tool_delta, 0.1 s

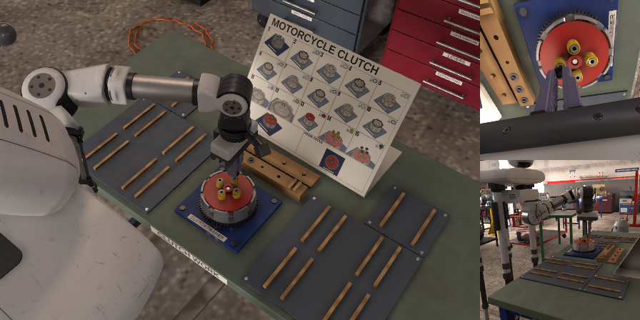R -9 910 756, 0 100 0, -57 0 -82, 9. Base. Camera 1026, 0 76 65, 100 0 0

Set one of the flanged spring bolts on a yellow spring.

R500501500500500499491 B500500500
